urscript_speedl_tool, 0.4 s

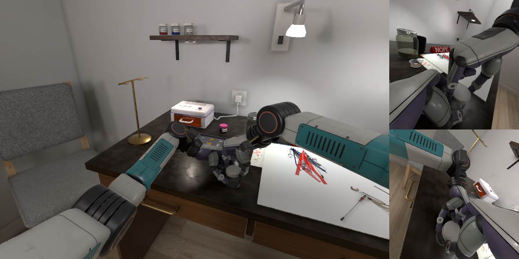R 113 354 489, 0 100 0, -56 0 83, 18, tips 11 19 122, 16 71 123, 7 32 69, -8 28 64, -17 31 56. L 116 385 492, 45 60 -66, -83 0 -56, 14, tips 11 -22 120, 17 -71 123, 7 -32 70, -8 -29 64, -17 -31 56. Camera 409, 0 42 91, 100 0 0

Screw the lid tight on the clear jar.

speedl(in_tool([0.006, 0.006, 0.000, 0.01, 0.01, -0.05]), a=5) # right
rq_move(246) # right
set_thumb([0.000, 0.000, 0.000]) # right
set_index([0.000, 0.000, 0.000]) # right
set_middle([0.000, 0.000, 0.000]) # right
set_ring([0.000, 0.000, 0.000]) # right
set_little([0.000, 0.000, 0.000]) # right
speedl(in_tool([0.000, -0.001, -0.005, -0.03, 0.00, 0.02]), a=5) # left
rq_move(255) # left
set_thumb([0.000, 0.000, 0.000]) # left
set_index([0.000, 0.000, 0.000]) # left
set_middle([0.000, 0.000, 0.000]) # left
set_ring([0.000, 0.000, 0.000]) # left
set_little([0.000, 0.000, 0.000]) # left
